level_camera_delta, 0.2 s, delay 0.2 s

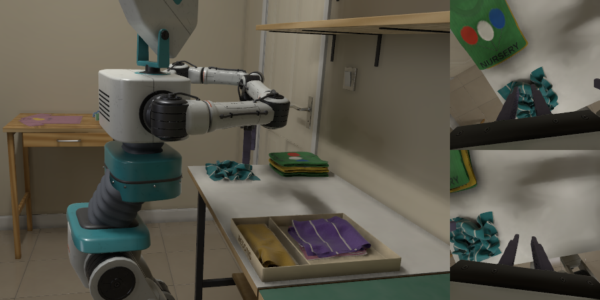R 93 396 1541, 0 100 0, -10 0 -100, 33. L 125 396 1751, 1 100 0, -11 0 -99, 33. Base. Camera 513, 1 23 97, 100 -5 0

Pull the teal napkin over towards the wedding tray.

R500500500500500500500 L500500500500500500500 B493499615
